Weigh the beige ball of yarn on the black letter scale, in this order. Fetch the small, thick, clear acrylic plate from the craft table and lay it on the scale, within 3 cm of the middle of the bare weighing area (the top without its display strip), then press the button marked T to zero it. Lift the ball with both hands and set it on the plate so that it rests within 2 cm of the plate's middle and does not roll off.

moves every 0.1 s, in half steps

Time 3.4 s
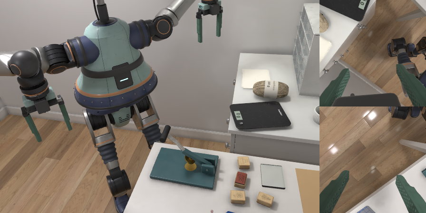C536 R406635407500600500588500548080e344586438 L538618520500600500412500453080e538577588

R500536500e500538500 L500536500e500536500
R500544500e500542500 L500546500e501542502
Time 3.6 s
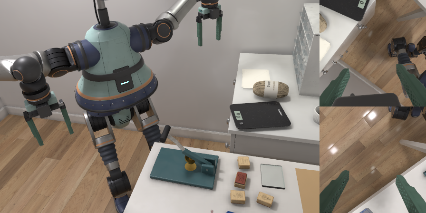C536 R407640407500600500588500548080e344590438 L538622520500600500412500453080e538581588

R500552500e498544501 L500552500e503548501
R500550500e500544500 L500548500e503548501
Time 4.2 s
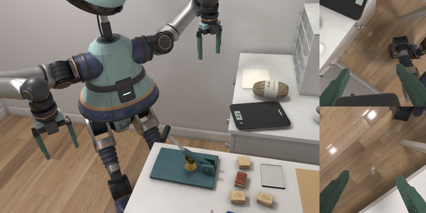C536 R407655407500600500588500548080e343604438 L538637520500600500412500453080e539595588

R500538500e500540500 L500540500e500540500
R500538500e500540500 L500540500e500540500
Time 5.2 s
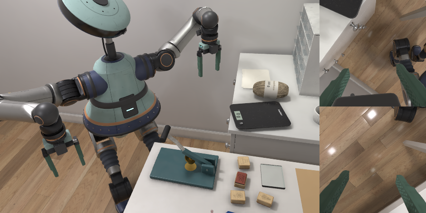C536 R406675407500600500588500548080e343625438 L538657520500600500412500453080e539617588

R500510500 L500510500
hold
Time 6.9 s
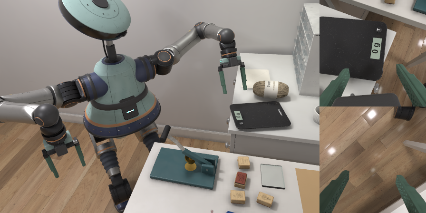C536 R406676407500600500588500548080e344627438 L565672498509584446402499482080e541639596

L543526415495516498500
L539522404500516500500
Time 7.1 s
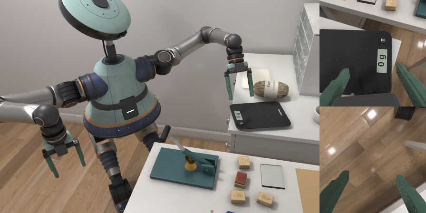C536 R407676407500600500588500548080e344627438 L570674489506582444401500488080e548644589

L533518396500516500500
L526514394500514500500
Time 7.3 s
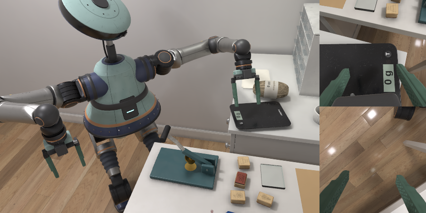C536 R407676407500600500588500548080e344627438 L573676478502583444400500495080e556654576

L520508390500514500500
L515506390499514498500e519540367
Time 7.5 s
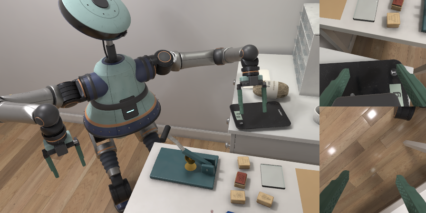C536 R407676407500600500588500548080e344627438 L576677466499583444400499501080e560662560

L514508393501514497500e506516378
L514512393501516497500
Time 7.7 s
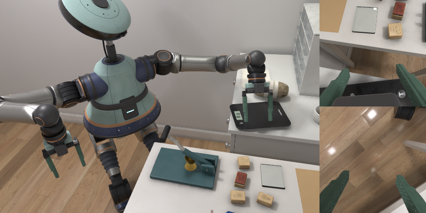C536 R407676407500600500588500548080e344627438 L577678454496583444400500506080e561664547

L515526394499516498500
L516540401499516498500
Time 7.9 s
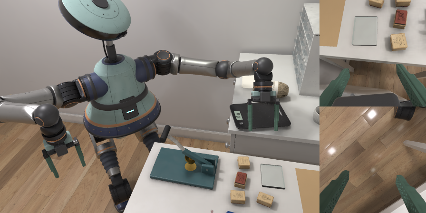C536 R407676407500600500588500548080e344627438 L579680443492583445401500513080e559665534

L515552414499514498500
L512558428500512500500
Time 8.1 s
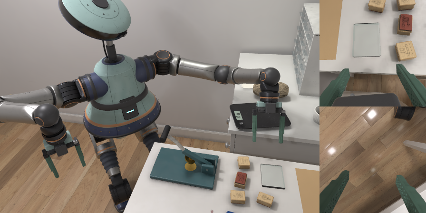C536 R407676407500600500588500548080e344627438 L580685433489583445402500519080e557665524

L510548451499510498500
L508532471499506498500
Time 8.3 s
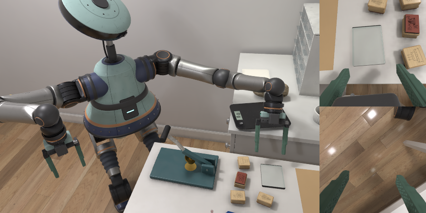C536 R407676407500600500588500548080e344627438 L581691427487583446403499523080e554665517

L504516490
L503504497
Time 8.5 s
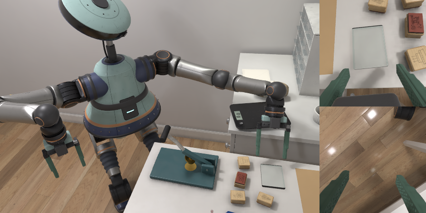C536 R407676407500600500588500548080e344627438 L581693425486583446403500524080e553665515

hold
hold
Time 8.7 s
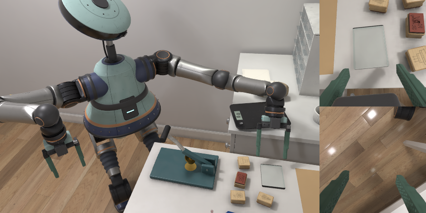C536 R407676407500600500588500548080e344627438 L582693425487583446403500524080e553665515

L499506492
L498512484
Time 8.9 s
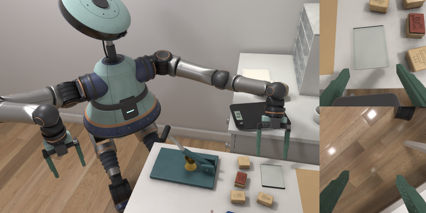C536 R407676407500600500588500548080e344627438 L582693424487583446403500524080e553665515

L496518474500498500500
L496522469
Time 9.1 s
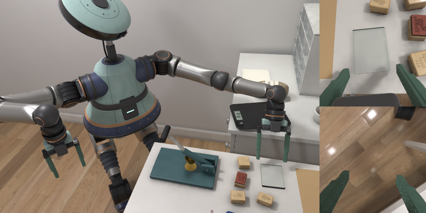C536 R407676407500600500588500548080e344627438 L581695422487583446403500523080e552665512

L498522473
L497522482
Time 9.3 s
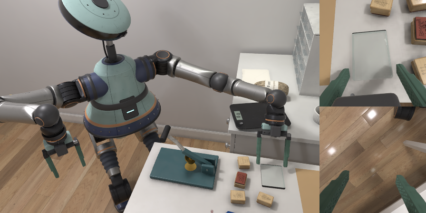C536 R407676407500600500588500548080e344627438 L581698419487583446403500523080e550664509

L497520488
L499518492
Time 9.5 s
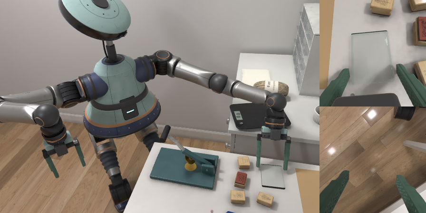C536 R407676407500600500588500548080e344627438 L580700417487583445403500523080e549665508

L500510494
hold
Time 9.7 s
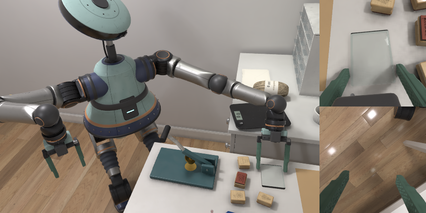C536 R407676407500600500588500548080e344627438 L580701416487583446403500523080e548665507

L499500498
L500500500500498500484
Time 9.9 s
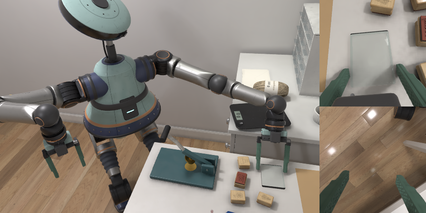C536 R407676407500600500588500548080e344627438 L580701416487583445403500523080e548665507

hold
hold
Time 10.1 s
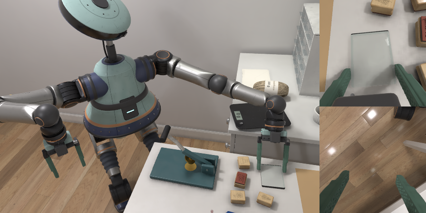C536 R407676407500600500588500548080e344627438 L580701416487583445402500522074e548665507

hold
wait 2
L502488504
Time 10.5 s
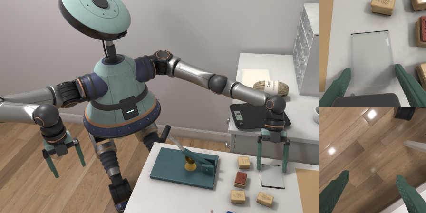C536 R407676407500600500588500548080e344627438 L580701416487583445402500522074e548665507

L502470510
L502442521
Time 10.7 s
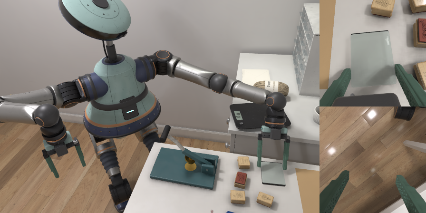C536 R407676407500600500588500548080e344627438 L580697418488583446402500522074e549664508

L504424537
L506424558500498500500
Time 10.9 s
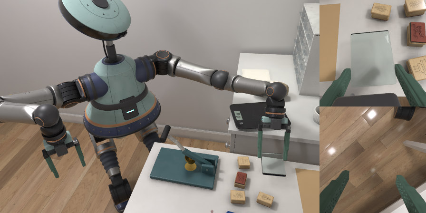C536 R407676407500600500588500548080e344627438 L581689423488583446402500522074e551663511

L508436577498494501500e537498575
L508458594498492501500e538510597
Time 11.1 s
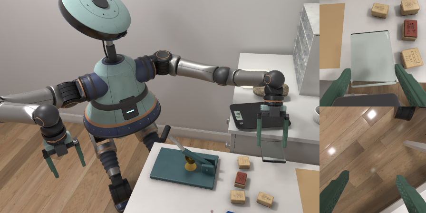C536 R407676407500600501588500548080e344627438 L582682432490583445402501519074e555662519

L508478605501492502500e530514604
L507490607501492502500e522514606
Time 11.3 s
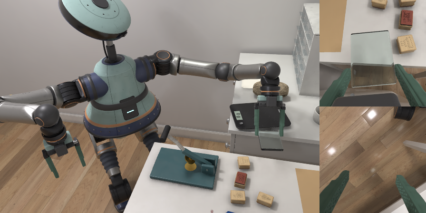C536 R407676407500600501588500548080e344628438 L583681443492583445401501516074e559664531

R500500500 L509496607501490502500e514508607
L510498608500490500500e507498612
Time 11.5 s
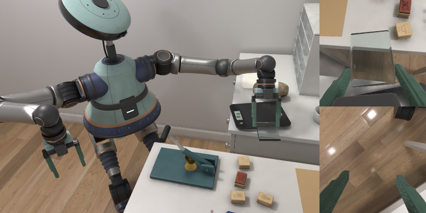C536 R407676407500600501588500548080e344627438 L584681455494583445401501512074e560665543

L508498605498492501500e499488613
L509500607499490503500e490470619
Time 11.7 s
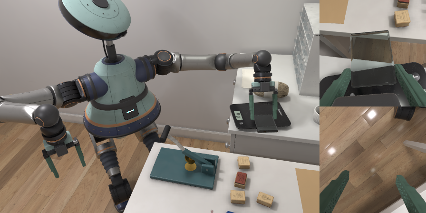C536 R407676407500600501588500548080e344627438 L584681467496583444400500508074e560664555

L510504608501490502500
L507508597500492500500
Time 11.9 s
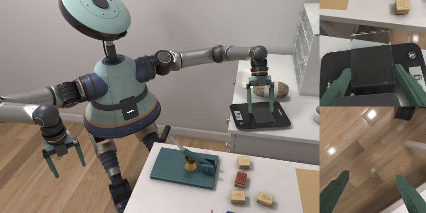C536 R407676407500600501588500548080e344628438 L585682478497583444400500504074e558659568

L507514581500494500500
L505516560500494500500
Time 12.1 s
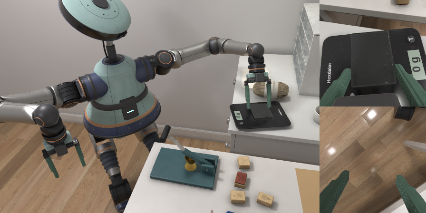C536 R407676407500600500588500548080e344628438 L586684486499583444400500502074e555652579

L503512540
L501506519
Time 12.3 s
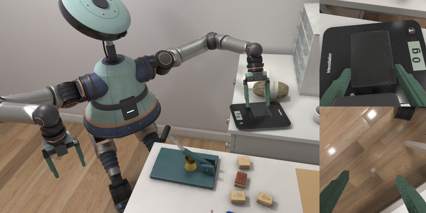C536 R407676407500600500588500548080e344628438 L586685489499583444400500501074e552648583

hold
hold
L502500499
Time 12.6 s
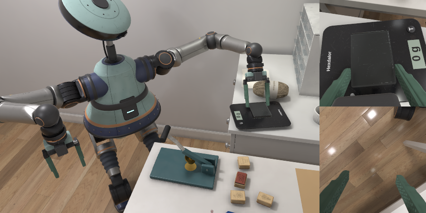C536 R407676407500600500588500548080e344628438 L586685490499583444400500501074e551647584

hold
L499506498
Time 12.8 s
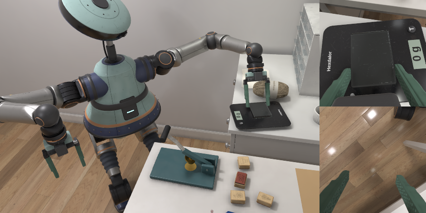C536 R407676407500600500588500548080e344628438 L586685489499583444400500501074e552647584

L496510495
L495512493
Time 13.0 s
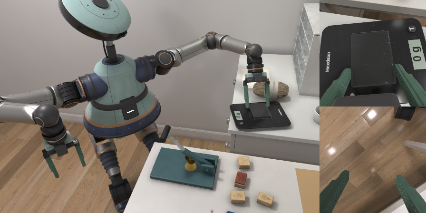C536 R407676407500600500588500548080e344628438 L586686489499583444400500501074e552647584

L496512495
L498508496
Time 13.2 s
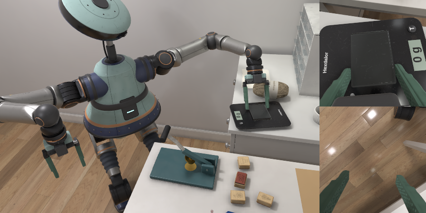C536 R407676407500600500588500548080e344628438 L585688488499583444400500501074e552648584

L500504500500500500510
L500502500
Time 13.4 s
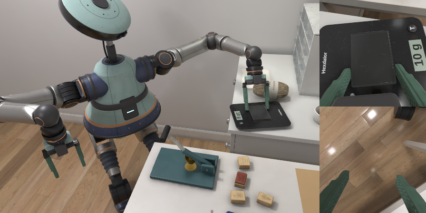C536 R407676407500600500588500548080e344628438 L585688488499583444400500501079e552648584

hold
hold
